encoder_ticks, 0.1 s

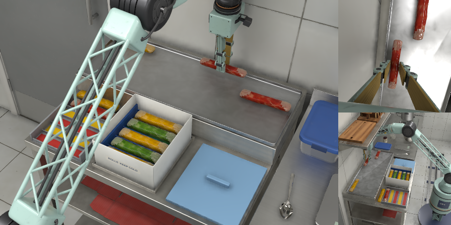R joints 96 45 68 0 64 -96, -68 -956 146, 0 -5 -100, 1 100 -5, 33. Torso joints 15. Base. Camera -560 349 1209, 35 -63 -69, -88 -48 0
3139,2565,2818,2050,2777,960,33,15,0,0,2048

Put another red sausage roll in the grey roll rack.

3140,2558,2821,2051,2772,957,33,15,0,0,2048
